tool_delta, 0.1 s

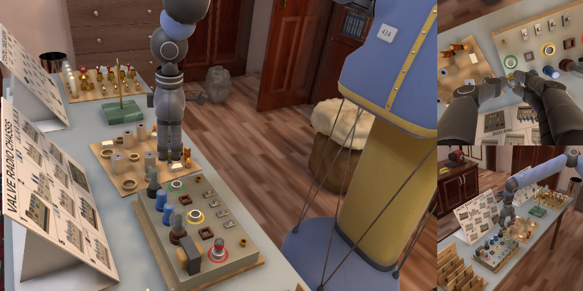R -83 480 691, 0 100 1, 11 1 -99, 7, tips 0 -15 176, 15 14 178, -15 15 178. Base. Camera 651, 4 55 83, 100 -8 0

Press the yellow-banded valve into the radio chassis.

R530552507499500486493t500510496i500492497m500491497 B500500500
